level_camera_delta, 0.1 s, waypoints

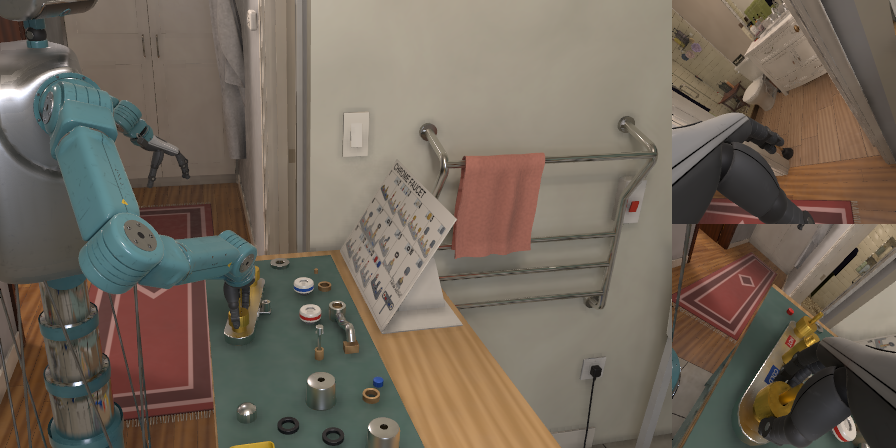R -192 718 1184, 0 100 0, 4 0 100, 37, tips 15 20 125, 24 72 125, 7 72 125. L -467 617 1753, 0 100 0, -71 0 -71, 96, tips 15 12 123, 21 -106 124, 4 -106 125. Base. Camera 780, 1 39 92, 100 -2 0

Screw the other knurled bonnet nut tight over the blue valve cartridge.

R499500499500552499486t502510499i499495499m500496499 L500500500 B500500500
